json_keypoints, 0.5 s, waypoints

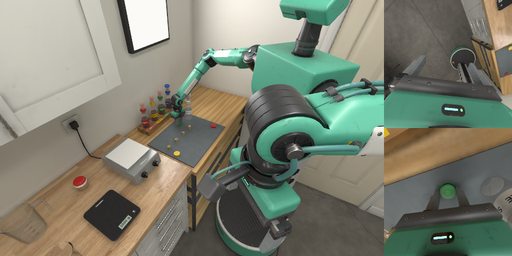R 442 -565 23, 0 1 -100, -84 -54 0, 40. L 541 450 589, 0 0 -100, 0 -100 0, 110. Base. Camera 689 583 932, -23 -74 -64, -95 30 -1
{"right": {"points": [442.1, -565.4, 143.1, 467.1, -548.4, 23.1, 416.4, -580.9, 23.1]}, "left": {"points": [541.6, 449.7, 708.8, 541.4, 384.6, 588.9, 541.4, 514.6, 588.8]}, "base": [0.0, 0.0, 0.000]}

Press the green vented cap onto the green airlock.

{"right": {"points": [444.1, -567.3, 165.0, 464.8, -552.9, 45.0, 422.4, -580.1, 45.0]}, "left": {"points": [541.7, 449.5, 708.9, 541.4, 384.6, 588.9, 541.4, 514.6, 588.9]}}
